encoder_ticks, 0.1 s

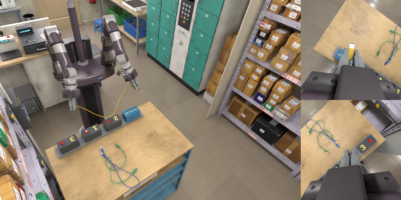R joints -2 -2 25 108 -33 26 57, 472 -228 393, 45 -22 -87, -46 -89 -1, 7. L joints -2 17 -9 128 -38 23 63, 472 226 392, 43 23 -87, 47 -88 0, 15. Torso joints 876. Base. Camera 1456 -305 1358, -59 40 -70, 51 86 5
2023,2022,2337,3281,1667,2339,2697,7,2022,2239,1942,3502,1611,2314,2769,15,876,0,0,2048

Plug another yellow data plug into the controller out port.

2026,2051,2333,3257,1675,2343,2687,0,2022,2263,1941,3477,1622,2320,2757,0,876,-24,9,2020
